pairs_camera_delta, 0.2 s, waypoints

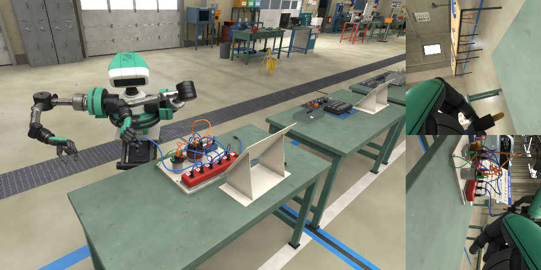R -651 121 1260, 42 88 -24, 87 -31 38, 15, tips 15 26 124, 15 69 125, 6 43 74, -10 40 66, -21 39 59. L -309 44 1223, 72 69 5, 36 -44 82, 2, tips 16 -35 124, 16 -58 125, 7 -45 62, -10 -43 56, -22 -41 51. Base. Camera 917, 4 -88 -48

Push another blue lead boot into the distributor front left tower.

R: position x=+0 y=+0 z=+0 grip=+1 thumb thumb_x=+0 thumb_y=+0 thumb_z=+0 index index_x=+0 index_y=+0 index_z=+0 middle middle_x=+0 middle_y=+1 middle_z=+0 ring ring_x=+0 ring_y=+0 ring_z=+0 little little_x=+1 little_y=+0 little_z=+0 | L: position x=+0 y=+0 z=+0 grip=-2 thumb thumb_x=+2 thumb_y=-19 thumb_z=-7 index index_x=+3 index_y=+17 index_z=-7 middle middle_x=+0 middle_y=+0 middle_z=+0 ring ring_x=+0 ring_y=+0 ring_z=+0 little little_x=+1 little_y=+1 little_z=+1 | base forward=-3 left=+2 turn_left=+0.0
